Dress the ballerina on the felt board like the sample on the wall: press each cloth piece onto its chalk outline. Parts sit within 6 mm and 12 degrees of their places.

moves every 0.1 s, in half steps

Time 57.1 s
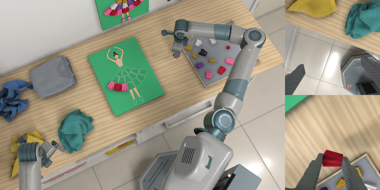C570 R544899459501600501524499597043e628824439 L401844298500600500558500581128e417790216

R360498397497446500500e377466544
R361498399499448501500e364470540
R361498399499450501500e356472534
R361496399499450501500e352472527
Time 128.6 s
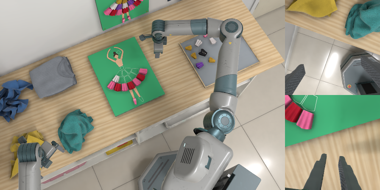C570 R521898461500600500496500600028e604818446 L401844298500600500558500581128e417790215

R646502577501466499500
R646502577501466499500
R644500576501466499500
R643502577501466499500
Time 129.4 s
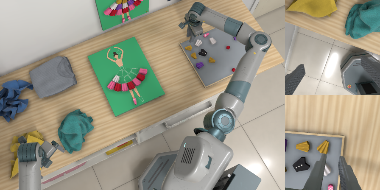C570 R569899487500600500459500591028e636827434 L401844298500600500558500581128e417790215

R633514570501476499500
R619524562501480499500
R589534546501486499500
R558538530501490499500
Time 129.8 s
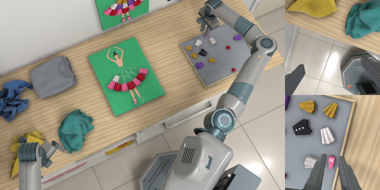C570 R589903498500600500448500586028e642829431 L402844298500600500558500581128e417790216

R528530514
hold
hold
hold
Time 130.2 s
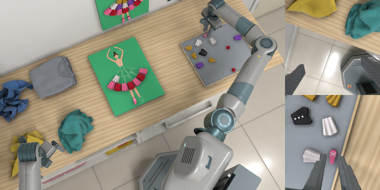C570 R593907500500600500446500584028e642829431 L401844298500600500558500581128e417790216

hold
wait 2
R499496496
hold
hold
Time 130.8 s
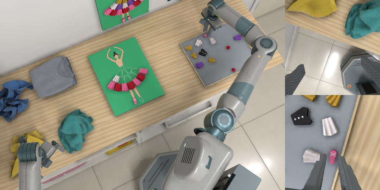C570 R592907500500600500446500584028e642829431 L401844298500600500558500581128e417790216

hold
R500514497
R500530497
R500536497
R500528497
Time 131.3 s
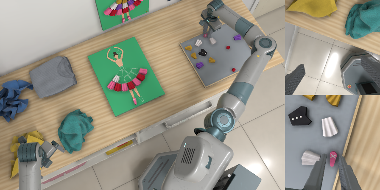C570 R592911500501600500446500584028e641830431 L401844298500600500558500581128e417790216

R500516497
R500506497500500500481
hold
R500498497
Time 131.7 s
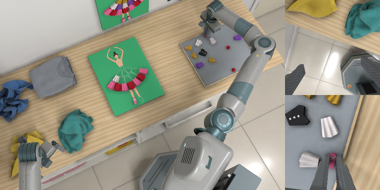C570 R592914500501600500446500584014e641830432 L401844298500600500558500581128e417790216

hold
hold
R500498497501500501495
hold
hold
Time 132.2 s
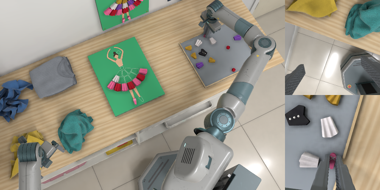C570 R592914500500600501446500584014e641830431 L401844298500600500558500581128e417790216

hold
R500478497
R500458497
R493436490500504500500
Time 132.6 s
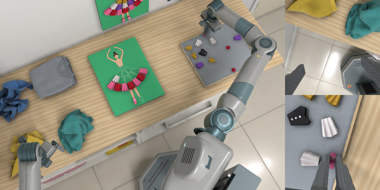C570 R592910500500600501446499584014e642830431 L401844298500600500558500581128e417790216

R482428476500510500500
R457434449500518500500
R432446424499526499500
R409464401499534499500
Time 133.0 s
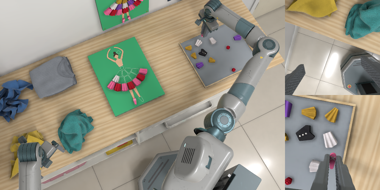C570 R585900491500600501456499590014e644829430 L402844298500600500558500581128e417790216

R395480387499542499500
R388490377499546501500
R385496372499550501500
R385498372499554501500
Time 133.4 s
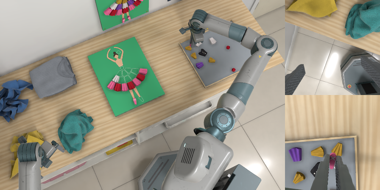C570 R566898472501600501481499598014e642828431 L401844298500600500558500581128e417790216

R385498372499556501500
R382498372499558501500
R382498372497560503500e422482541 Le500498503
R384498373497560503500
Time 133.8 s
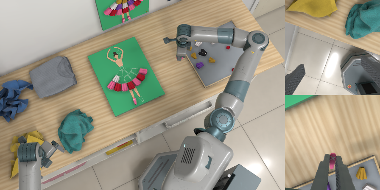C570 R547899452501600501514499599014e632827437 L401844298500600500558500581128e417790216

R385498374499560501500
R387498373499560501500
R385500372499558501500e363476541
R385498372499556501500
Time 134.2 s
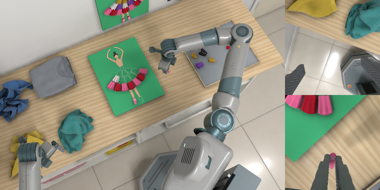C570 R528899432501600501545499589014e614823444 L401844298500600500558500581128e417790216

R385498374499554501500
R387498373499552501500
R388500374499550501500e326482510
R395506381499544501500
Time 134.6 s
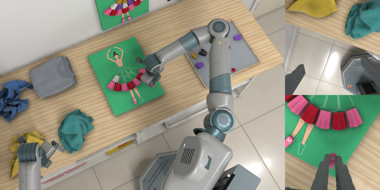C570 R509899411501600500569499572014e588820448 L401844298500600500558500581128e417790216

R405514394499536501500
R428526420499528501500
R450530442499520501500
R474524469
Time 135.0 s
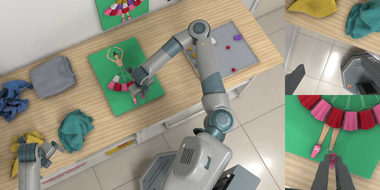C570 R497903398501600500580500561014e566820447 L401844298500600500558500581128e417790215

hold
hold
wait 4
R501498501
hold
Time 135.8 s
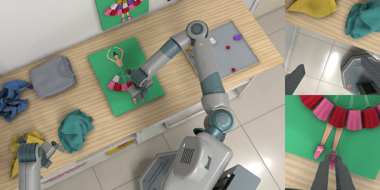C570 R496904397500600500580500560014e564821447 L401844298500600500558500581128e417790215

hold
R503498500
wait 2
R503510500
R501520499500498500500
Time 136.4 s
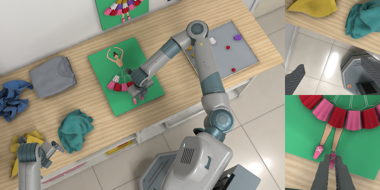C570 R496904398500600500580500560014e564821447 L401844298500600500558500581128e417790215

R501530499
R501530499
R503524500e492510497
R503514500
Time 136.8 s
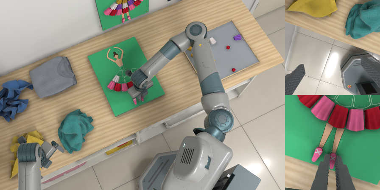C570 R496909397500600499580500560014e563824447 L401844298500600500558500581128e417790215

hold
R500502500
hold
hold
hold
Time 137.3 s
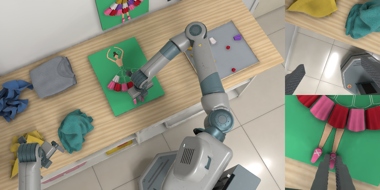C570 R496910398500600500580500560014e563824447 L401844298500600500558500581128e417790215

R501498499500500500510
R501498499500500500506
hold
hold
R503494500
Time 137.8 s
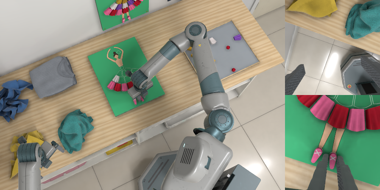C570 R496910397500600500580500560020e563824447 L401844298500600500558500581128e417790215

R503486500
R503482500
R501484499
R507492493499500499491
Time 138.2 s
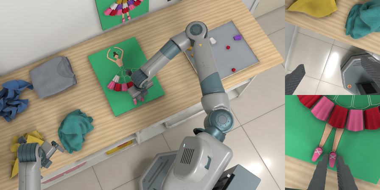C570 R496908398500600500580500560020e563823447 L401844298500600500558500581128e417790215

R516498482494500494500
R518500479491500494500
R514500483
R508498491497500497500
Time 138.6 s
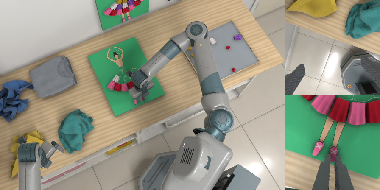C570 R498908395503600496580500560011e564824447 L401844298500600500558500581128e417790215

R504498496499500499500
R501498499499500499496
R500498500500500500500
hold
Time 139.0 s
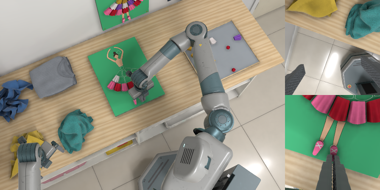C570 R498908395503600496580500560003e563824447 L401844298500600500558500581128e417790215

hold
R503504500
R503512500
R503514500
R501510499
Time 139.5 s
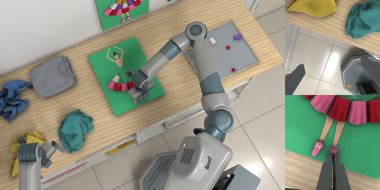C570 R498909395503600496580500560003e563824447 L401844298500600500558500581128e417790215

hold
hold
hold
R501486499
R504466499
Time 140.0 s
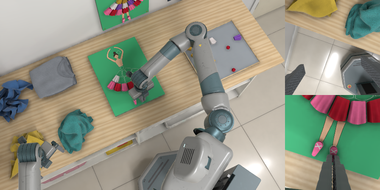C570 R498909395503600496580500560003e563824447 L401844298500600500558500581128e417790215

R516446507
R534438520499502501540e552464507
R564448541499502504540
R592462561499504504537
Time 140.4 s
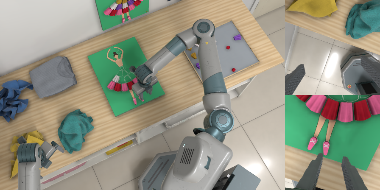C570 R504900399502600495580501560043e571820448 L401844298500600500558500581128e417790215

R619480576499504504500
R633492587499506504500
R640500592497506506500
R643502592499506507500
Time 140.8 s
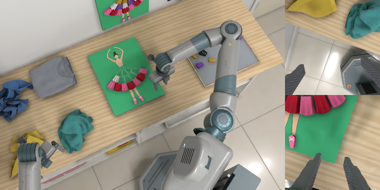C570 R526898413498600494582505557052e602822447 L401844298500600500558500581128e417790215

R643502592499506507500
R643502592499508507500
R642502593499508507500
R642502593500508506500
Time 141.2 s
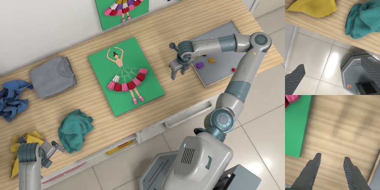C570 R549899429493600493584510554052e635827435 L401844298500600500558500581128e417790215

R643504592500506506500e637532405 Le499500504
R640508592500506506500e617532408
R630516585500506506500e595532416
R618526575e571522432
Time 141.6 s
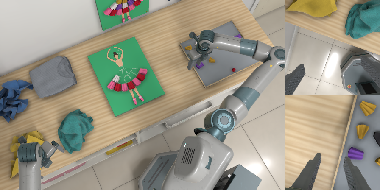C570 R572901443489599492585513551052e657833419 L402844298500600500558500581128e417790216

R588536556501504501500
R557542537501502501500
R530532518
hold
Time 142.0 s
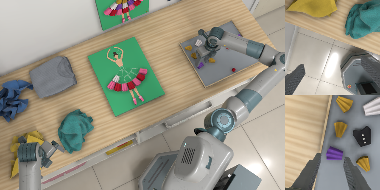C570 R581907450488599492586514550052e663834413 L401844298500600500558500581128e417790216

hold
hold
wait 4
R499496496
hold
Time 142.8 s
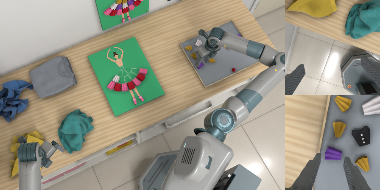C570 R581907450488599493586514550052e663834412 L401844298500600500558500581128e417790216

hold
hold
hold
R499514499500504500500
R499528499500506500500
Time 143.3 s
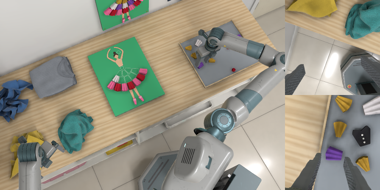C570 R581907450488599493586514549052e663834413 L401844298500600500558500581128e417790216

R499532499
R500526497
R500516497
hold
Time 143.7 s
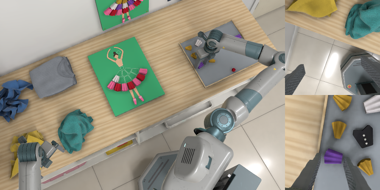C570 R581912450488599493587514547052e662834413 L401844298500600500558500581128e417790216

R501502499
R501500499500500500482
hold
hold
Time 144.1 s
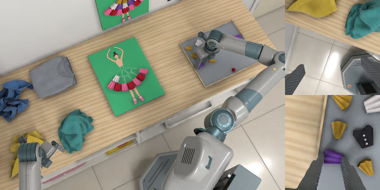C570 R581913450488599493587514547039e662834413 L401844298500600500558500581128e417790216

hold
R500498497500500500493
R500498497500500500504
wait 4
R501478499
R500458497e503504497
R489436494501496501500e497502503
R472428492500490500500e486502517
